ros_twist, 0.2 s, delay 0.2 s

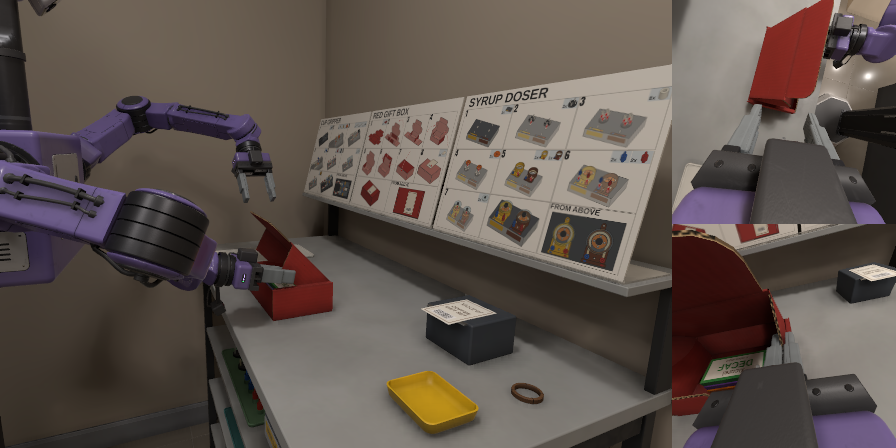R 537 -102 955, 98 5 -21, 5 -100 -2, 6. L 528 146 1101, 8 -55 -83, -99 -13 0, 62. Base. Camera 313 -921 1225, 37 91 -18, 93 -38 2

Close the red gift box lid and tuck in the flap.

right_twist: {linear: {x: 0.000, y: 0.000, z: 0.000}, angular: {x: 0.00, y: 0.00, z: 0.00}}
right_gripper: {position: 0.000}
left_twist: {linear: {x: 0.028, y: -0.180, z: -0.010}, angular: {x: 0.71, y: 0.07, z: -0.10}}
left_gripper: {position: 0.062}
cmd_vel: {linear: {x: 0.000, y: 0.000}, angular: {z: 0.00}}
